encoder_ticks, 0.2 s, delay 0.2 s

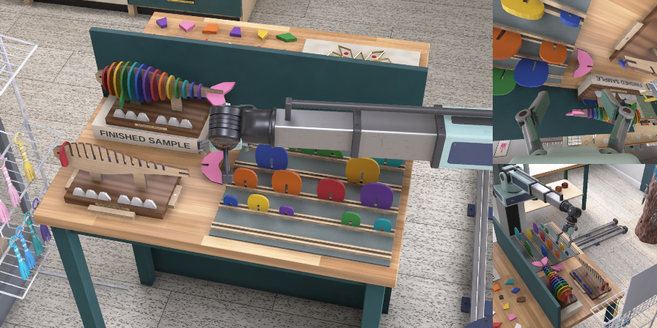R joints -9 91 143 142 -34 -85 80, 832 -3 150, 20 -53 -82, 94 35 1, 86. Torso joints 654. Base. Camera 412 1236 1384, 20 -68 -70, -97 -25 -4
1945,3089,143,142,1662,1086,2961,86,654,0,0,2048

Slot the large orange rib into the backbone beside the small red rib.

1940,3084,106,104,1665,973,3131,86,654,0,0,2048
